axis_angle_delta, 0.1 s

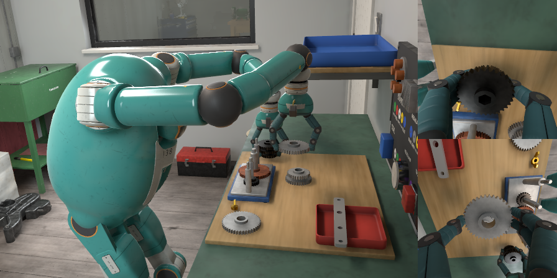R 519 -51 159, -2 1 -100, -100 1 2, 76, tips 0 -46 146, 12 47 147, -12 47 147. L 425 200 34, -2 0 -100, 100 0 -2, 44, tips 0 33 145, 12 -27 146, -12 -29 146. Base. Camera 557 -1138 573, -23 91 -34, 97 23 -6

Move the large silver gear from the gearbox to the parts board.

right position: 1.2 -0.8 -4.9; rotation: -0.34 -0.93 -0.11 0.3; gripper: 6.1; thumb: 0.0 3.7 -0.9; index: 0.0 -3.1 -0.5; middle: 0.0 -3.0 -0.4
left position: -0.1 0.0 0.2; gripper: 2.9; thumb: 0.0 -3.2 -1.2; index: 0.0 2.7 -1.0; middle: 0.0 2.9 -1.0
base: 0.0 0.0 0.0
